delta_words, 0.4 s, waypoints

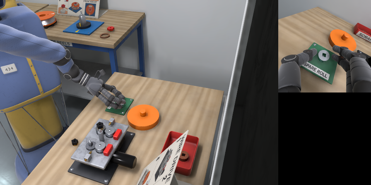R -135 769 941, 81 58 -12, 1 -22 -98, 48, tips 0 -36 176, 15 34 178, -15 34 178. Base. Camera 809, -4 61 79, 100 6 0

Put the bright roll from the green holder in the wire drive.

R left 1 down 9 away 1 tipaway 0 close 1t500499500i500500500m500500499 B500500500
